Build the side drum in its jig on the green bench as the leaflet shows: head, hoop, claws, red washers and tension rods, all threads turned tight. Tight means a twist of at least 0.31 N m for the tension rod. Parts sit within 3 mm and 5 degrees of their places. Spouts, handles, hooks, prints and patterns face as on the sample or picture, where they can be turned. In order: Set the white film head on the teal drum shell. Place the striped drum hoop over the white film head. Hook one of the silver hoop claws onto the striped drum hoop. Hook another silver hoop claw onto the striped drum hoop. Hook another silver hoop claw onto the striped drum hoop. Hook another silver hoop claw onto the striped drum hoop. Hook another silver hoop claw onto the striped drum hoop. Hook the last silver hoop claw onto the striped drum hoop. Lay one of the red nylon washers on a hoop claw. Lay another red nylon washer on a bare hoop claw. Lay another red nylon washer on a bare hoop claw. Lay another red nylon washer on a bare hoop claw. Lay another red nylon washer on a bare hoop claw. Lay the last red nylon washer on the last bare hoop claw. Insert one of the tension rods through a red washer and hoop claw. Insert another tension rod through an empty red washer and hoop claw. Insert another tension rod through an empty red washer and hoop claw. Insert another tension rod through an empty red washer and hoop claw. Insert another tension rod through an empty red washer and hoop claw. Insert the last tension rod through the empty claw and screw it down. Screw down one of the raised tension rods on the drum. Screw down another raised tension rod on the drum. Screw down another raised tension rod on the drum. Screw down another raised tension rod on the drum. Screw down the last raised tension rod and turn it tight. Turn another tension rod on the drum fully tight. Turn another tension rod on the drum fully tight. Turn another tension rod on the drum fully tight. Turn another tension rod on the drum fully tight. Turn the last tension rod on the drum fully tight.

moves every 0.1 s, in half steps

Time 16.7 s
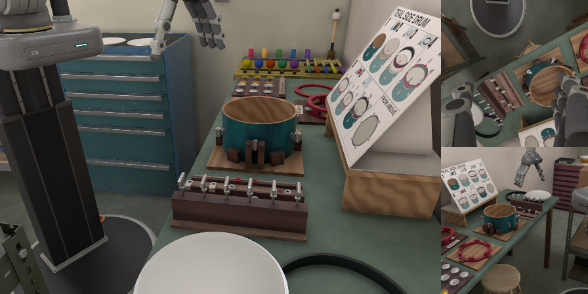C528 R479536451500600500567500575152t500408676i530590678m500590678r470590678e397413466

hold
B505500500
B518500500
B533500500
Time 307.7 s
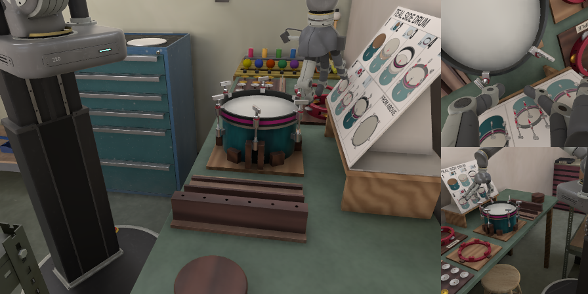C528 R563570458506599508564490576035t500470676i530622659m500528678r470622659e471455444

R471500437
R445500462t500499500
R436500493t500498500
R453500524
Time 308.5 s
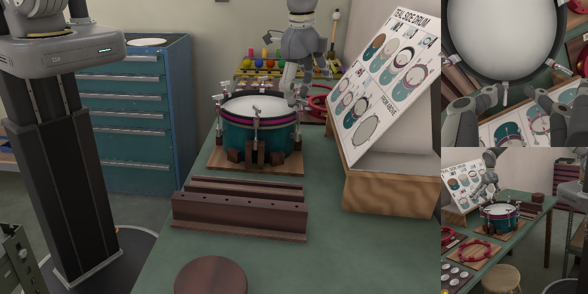C528 R550570456507599508564489576037t500467676i530622659m500528678r470622659e464446442

R504504451508500493500t500502499
R501504456507500495500t500502500
hold
hold
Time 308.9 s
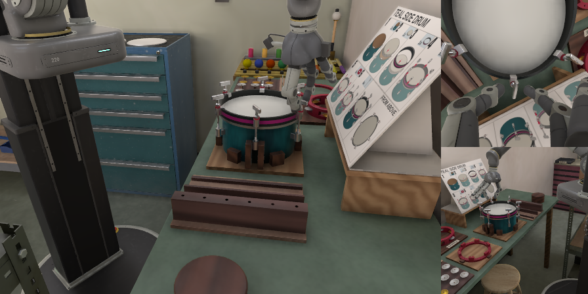C528 R551571449510599512563484576036t500469676i530622659m500528678r470622659e463446435

R502498501t500504500i500503498m500497500r500502498
Rt500504499i500502498m500494499
R499500497t500503500i500502498m500497500
Rt500505499i500499500m500493498r500502498
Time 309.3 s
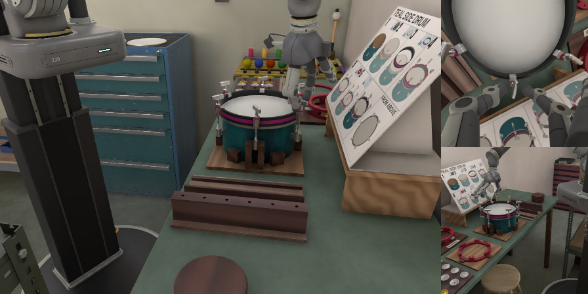C528 R551571450510599512563484576029t500472676i530624658m500524678r470621660e463446436

Rt500501500i500501499m500501500r500504496
hold
Rm500503501
Rr500503497
hold
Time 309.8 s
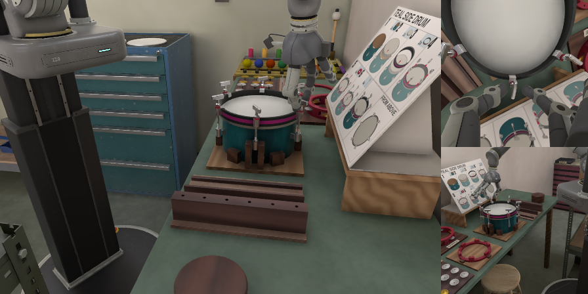C528 R551571450510599512563484576028t500474675i530625656m500525678r470621661e463446436

R500498500t500496500m500503500
R500492500r500503497
R499486502500498500500m500503500
R500474509500488500500r500503497
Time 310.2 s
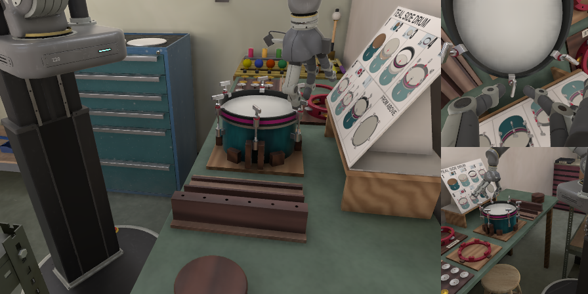C528 R551568450510599512561484577034t500470676i530625657m500528678r470619662e462445436

R503466521499476502500r500503497
R507464539497458501500r500503497
R509472558497438501500r500503497
R509484569497426501500r500503497
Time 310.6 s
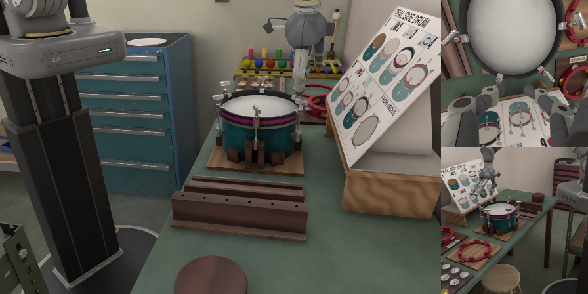C528 R552561460504599513528486595035t500470676i530625656m500528678r470617664e463445437

R509496573497422501500
R510504576497420501500r500505496
R510510574496420500500r500506495
R509516564496432500500r500505496
